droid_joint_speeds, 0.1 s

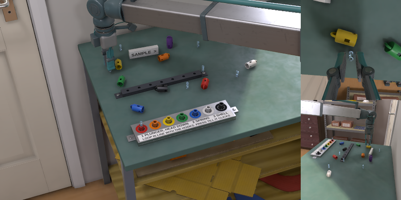R joints 40 81 247 247 0 -81 121, 778 -601 34, 1 0 -100, -34 94 0, 17. Torso joints 695. Base. Camera 742 738 1059, -5 -74 -67, -99 11 -5

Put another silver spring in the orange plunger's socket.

[0.00, 0.00, 0.000, 0.000, 0.00, 0.00, 0.00, 0.82, 0.000, 0.000, 0.000, 0.00]
